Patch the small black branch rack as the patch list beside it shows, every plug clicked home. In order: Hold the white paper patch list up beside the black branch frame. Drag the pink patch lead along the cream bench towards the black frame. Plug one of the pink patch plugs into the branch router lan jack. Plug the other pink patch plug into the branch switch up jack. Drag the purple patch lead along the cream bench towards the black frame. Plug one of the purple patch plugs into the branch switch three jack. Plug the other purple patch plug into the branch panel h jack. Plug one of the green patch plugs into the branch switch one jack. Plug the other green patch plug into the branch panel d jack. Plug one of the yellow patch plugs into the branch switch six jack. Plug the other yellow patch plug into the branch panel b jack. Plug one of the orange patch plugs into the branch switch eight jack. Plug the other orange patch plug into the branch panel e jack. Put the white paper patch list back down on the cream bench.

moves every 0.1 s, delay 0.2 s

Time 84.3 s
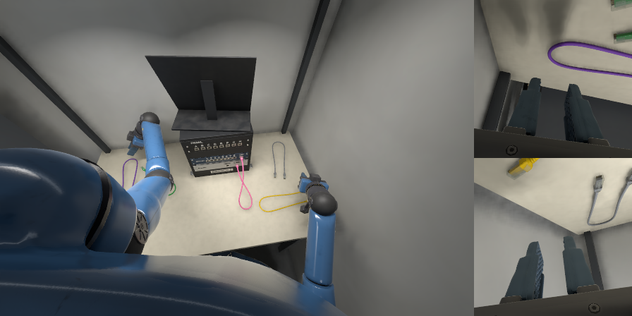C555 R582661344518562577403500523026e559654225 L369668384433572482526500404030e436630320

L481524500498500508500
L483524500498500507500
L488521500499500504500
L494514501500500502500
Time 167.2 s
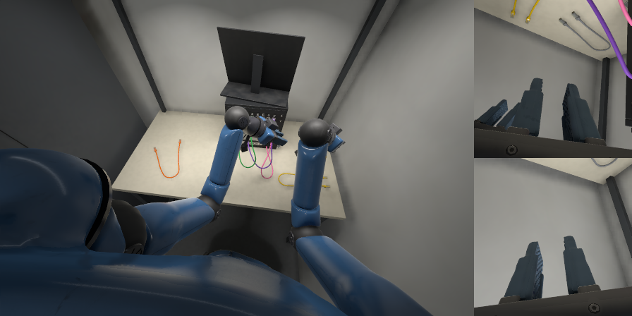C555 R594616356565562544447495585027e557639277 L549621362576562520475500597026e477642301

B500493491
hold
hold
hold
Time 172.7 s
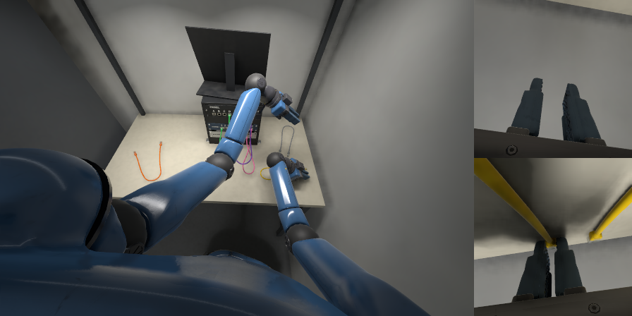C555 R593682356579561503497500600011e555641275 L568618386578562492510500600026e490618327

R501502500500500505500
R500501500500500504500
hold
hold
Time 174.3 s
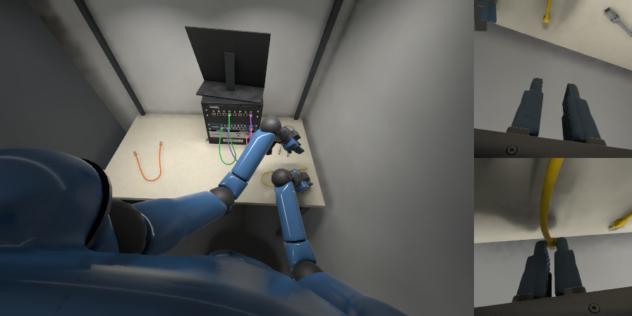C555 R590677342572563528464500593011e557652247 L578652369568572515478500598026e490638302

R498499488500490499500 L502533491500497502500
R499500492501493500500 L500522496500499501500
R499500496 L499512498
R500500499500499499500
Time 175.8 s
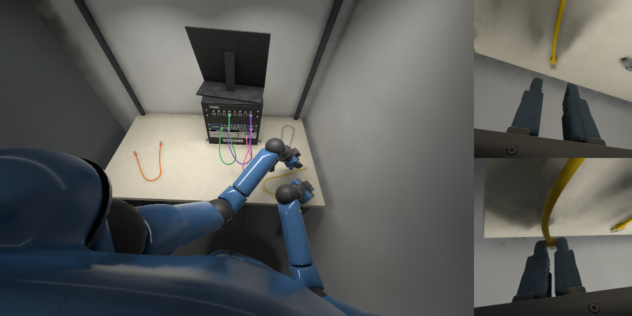C555 R589677337568561540449500586011e559654235 L579667364565574518473500596026e489641296

L518518504502495493500
L524522506504493491500
L522523505504493492500
L517519505502495493500
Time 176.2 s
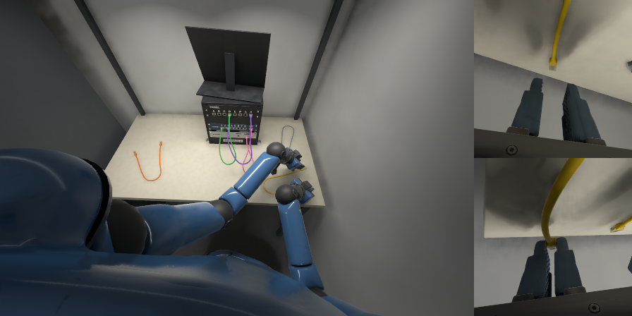C555 R589677337568561540449500586011e559654235 L587675366570567525466500594022e490641295

L510514503501497496500
L503509501
hold
hold
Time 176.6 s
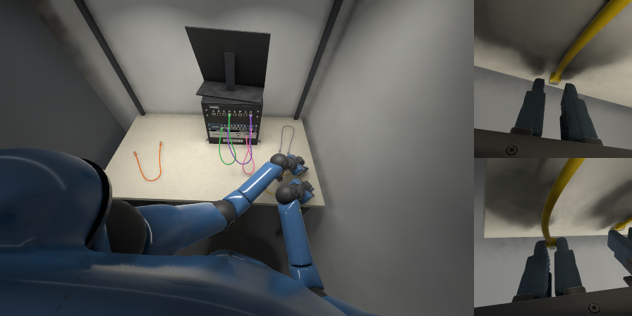C555 R589677337568561540449500586011e559654235 L592681368572562530461500592022e492641295

L500500500500500500489
hold
hold
hold
hold
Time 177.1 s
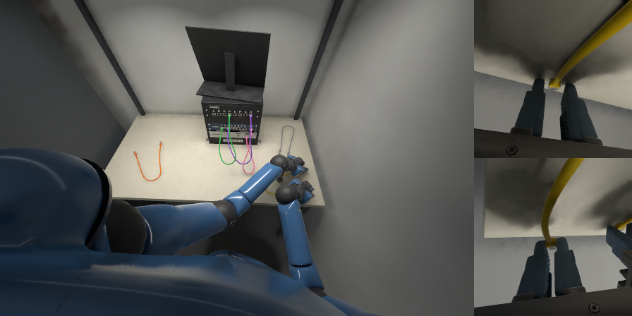C555 R589677337568561540449500586011e559654235 L592682368572562530461500592022e492641295

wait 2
L500501499
L500503499500500500494
L500503500500500500494
L500503500500500500494
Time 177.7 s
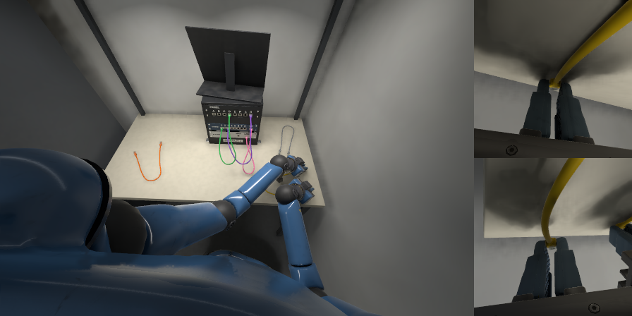C555 R589677337568561540449500586011e559654235 L592682368573562531461500592012e492641295

hold
hold
hold
hold
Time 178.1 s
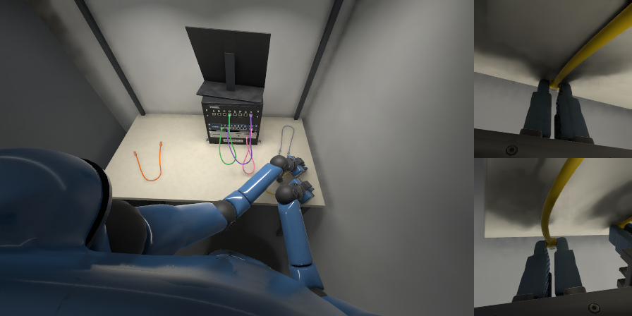C555 R589677337568561540449500586011e559654235 L592682368573561531461500592011e492641295

R500500500 L500502500499500503500
L500502500498500505500
L500502500498500504500
hold
hold
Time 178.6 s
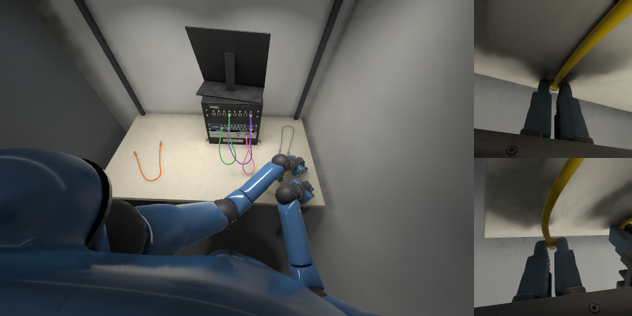C555 R589677337568561540449500586011e559654235 L592682368570565530461500592011e493640296

R500493500 L500495500
R500486500500499501500 L498487500
R498480502500497501500 L492475501500498500500
R495477503500494500500 L484467502500495500500
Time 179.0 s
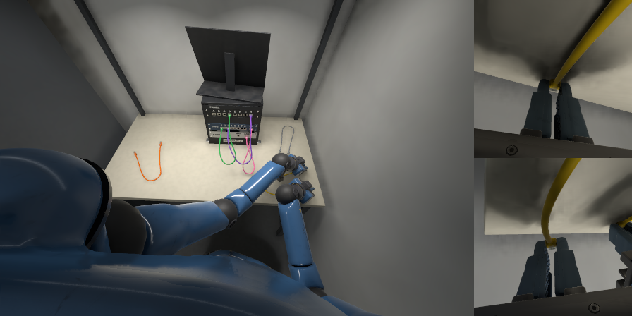C555 R589673336567562541448500585011e559654235 L591678368569566530461500592011e493640295

R492478504500490499500 L473463504500491500500
R489481506500487500500 L465463506500489500500
R486481508501486500500 L462463507500488500500
R483480510501486500500 L462463508500488500500
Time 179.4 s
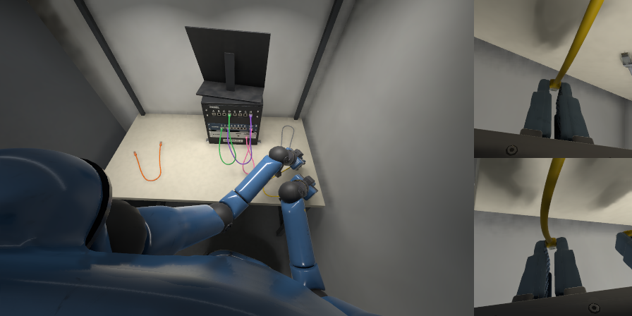C555 R586664339561562550437500578011e559654234 L581664370565566538450500587011e487643292

R481479512500487500500 L461464509501489500500
R479477513501487500500 L460465508501490500500
R476476514501487499500 L459465509500490500500
R473474516501488499500 L458466509500490500500
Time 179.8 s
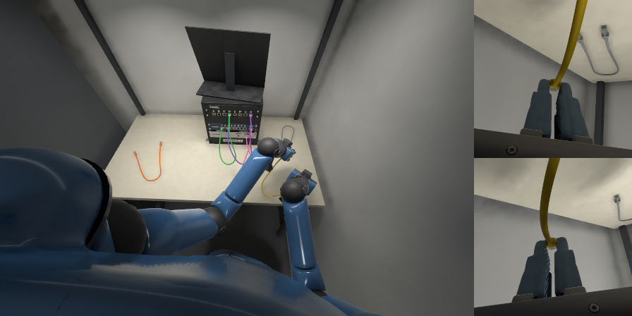C555 R578655344550561562422499563011e559654236 L563648373558565549436500577011e482646290

R471474518501488500500 L457468510500490500500
R469474519502488500500 L456470510500490500500
R467474521502488500500 L455471510500491500500
R466474522501489500500 L453473510500491500500
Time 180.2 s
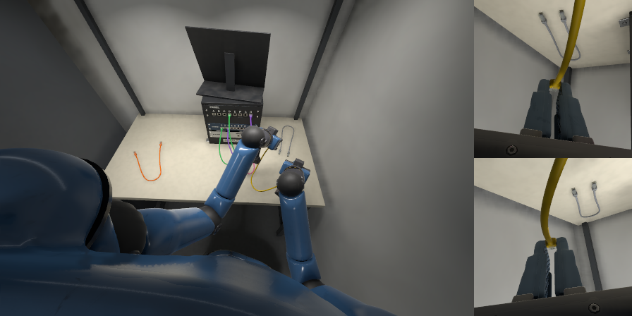C555 R563642353536559572411499545011e556652244 L541632378550565558424500565011e479646293

R464476523501489500500 L452476511500490500500
R462477524502489500500 L451479511500490500500
R461479526502490500500 L449482510500491500500
R460481526502490500500 L448485509500491500500
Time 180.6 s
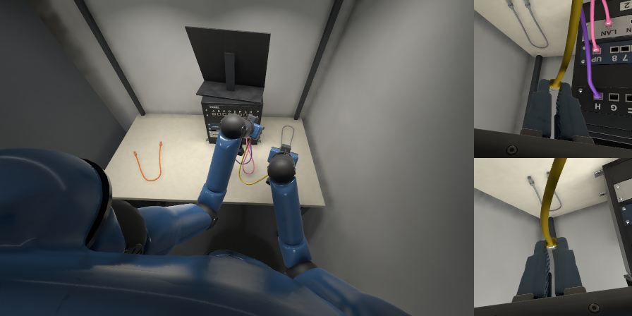C555 R549632362525557578405499532011e551649256 L522623381542565564416500555011e475645297

R459484527502490500500 L447489509501490500500
R459486527502491500500 L447492508501489500500
R460489527501491500500 L446496507500489501500
R460493527501491500500 L446499507500490501500
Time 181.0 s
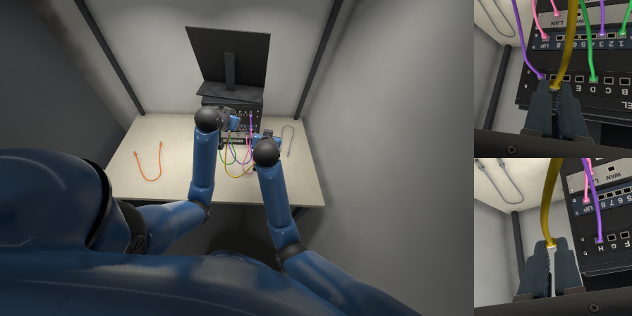C555 R531625374514555582402498518011e545643268 L499617385532564570409501541011e468645300

R461497527502492501500 L446503507500490500500
R463500526501492501500 L447505506500489500500
R467505524501493500500 L451506505500490500500
R473511520501494500500 L459507503501492500500
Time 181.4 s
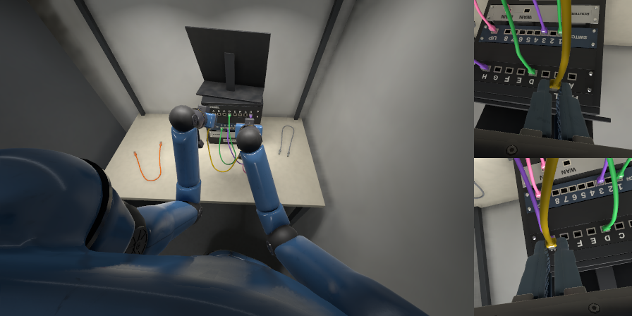C555 R513624386503554584400498505011e538637277 L475618388521564574404501527011e460646299

R483521514 L474505502501494500500
R493530508500498501500 L488502501500497501500
R499535504 L496500500
R501534503
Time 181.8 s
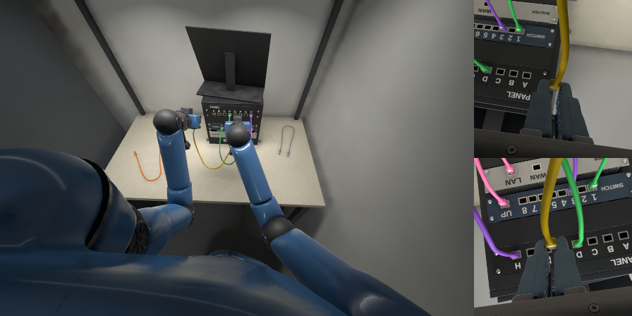C555 R505634394498554584400497499011e537635278 L462621390514564576402500518011e456647297

R501527502
R501518501
R500508500
hold
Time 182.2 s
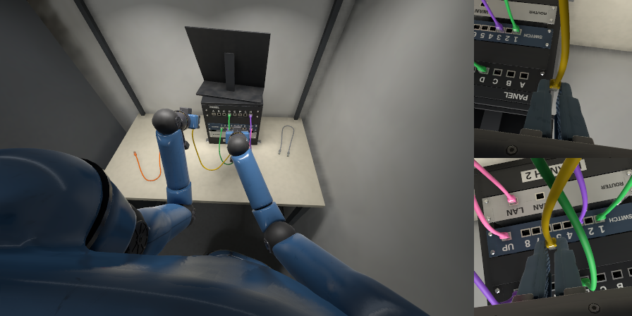C555 R505644395497554584400497499011e538637276 L462621390514564576402500518011e456647297

hold
hold
R502506508504495500500
R505513515509490501500
R506514515510489501500
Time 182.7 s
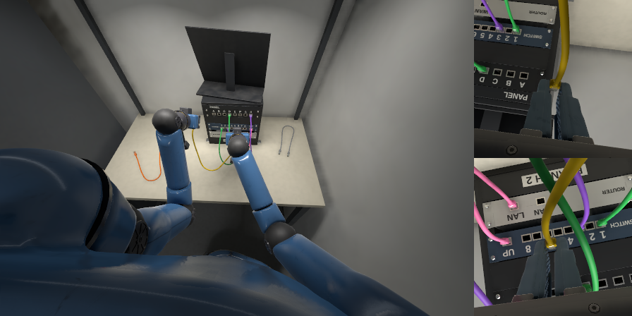C555 R505646396495552586400497496011e539638276 L462621390514564576402500518011e456647297

R505512513508490501500
R504507511505494501500
R502503509
R500500509
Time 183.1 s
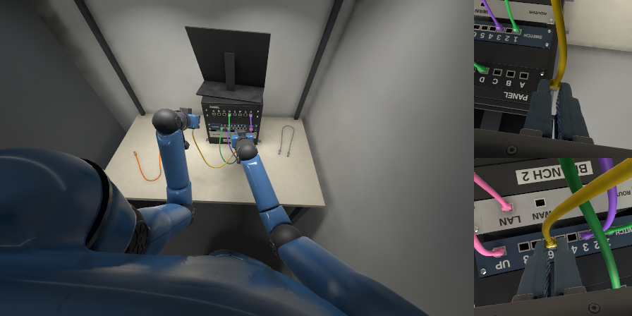C555 R507651402482541589402497482011e543639275 L462621390514564576402500518011e456647297

R500499508
R500500506
hold
R502500502
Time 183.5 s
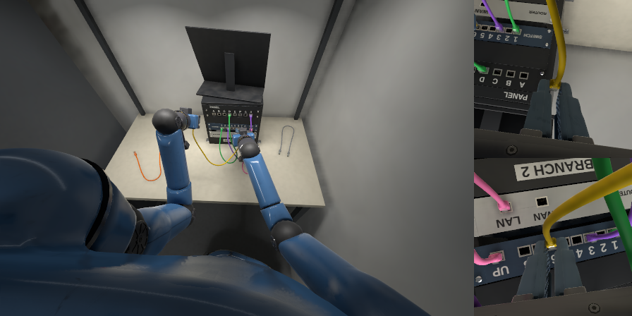C555 R507651405482541590402497482011e543637278 L462621390514564576402500518011e456647297

R503501502
R504501502499500499500
R504501502497500499500
R504500502492501499500
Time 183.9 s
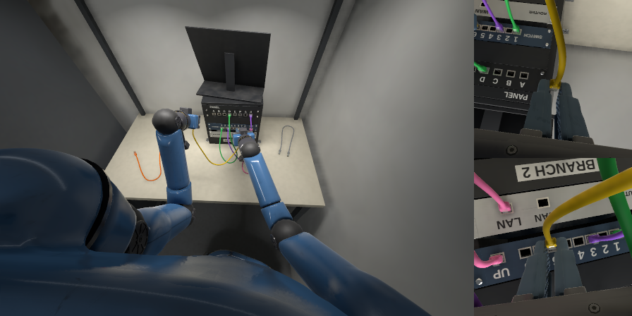C555 R508652406482541589402497481011e543637278 L462621390514564576402500518011e456647297

R503500503486503499500
R503499504484504498500
R502498504484505497500
R501498504488507495500
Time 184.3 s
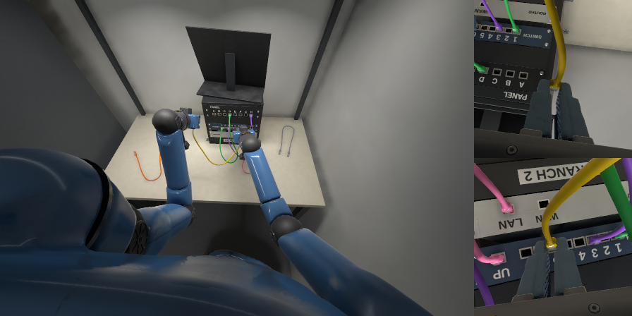C555 R508651406485557581401495484011e542632284 L462621390514564576402500518011e456647297

R501498504494508493500
R500498503498509493500
R500498502501509495500
R500499502503507499500
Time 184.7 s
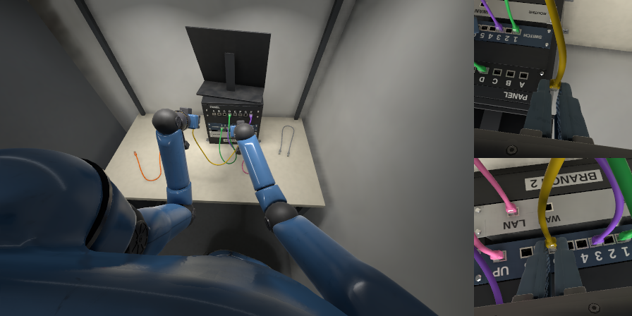C555 R507651407499566575400502497011e536626289 L462621390514564576402500518011e456647297

R500499503503505504500
hold
hold
hold
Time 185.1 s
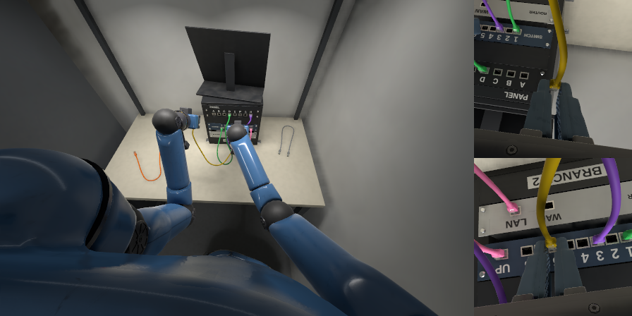C555 R507651407503564577400500504011e535626289 L462621390514564576402500518011e456647297

R500498500508501499500
R500497500516501499500
R500496500520500499500
R500496500520500499500
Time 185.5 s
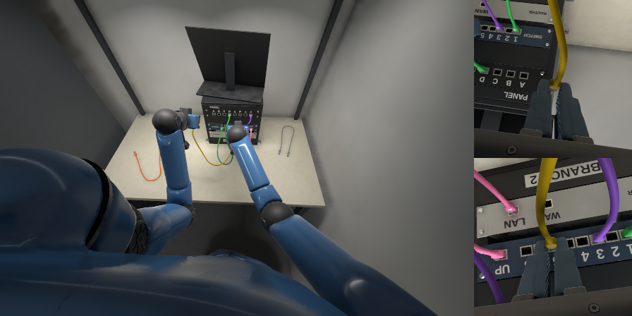C555 R507651407504554584400500505011e536630285 L462621390514564576402500518011e456647297

R501497499520500499500
R501497500519500499500
R501497500518500499500
R501498501515500499500
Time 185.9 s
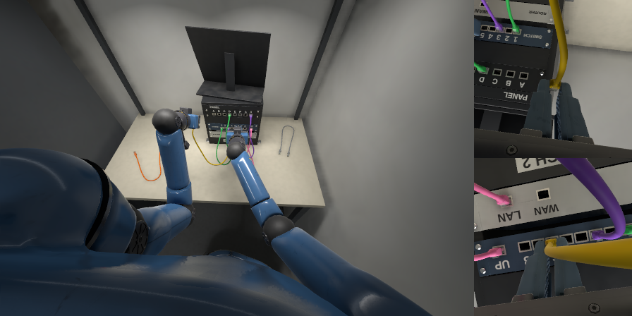C555 R507650407505527596400500505011e537635278 L462621390514564576402500518011e456647297

R500499502
R500500503501500500500
R500500504
R501500504
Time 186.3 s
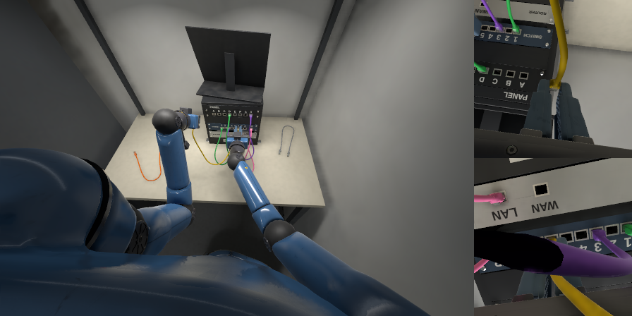C555 R507650408504514599400500504011e537636277 L462621390514564576402500518011e456647297

R501500504
L500501501
hold
hold
